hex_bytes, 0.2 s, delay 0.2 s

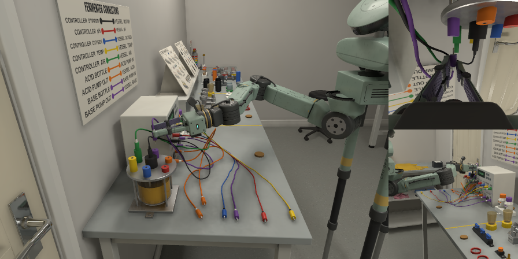R -127 313 770, -96 14 -26, 26 1 -97, 13. Base. Camera 528, -1 37 93, 100 4 0

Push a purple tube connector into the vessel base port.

800800800800800800FFD800800800
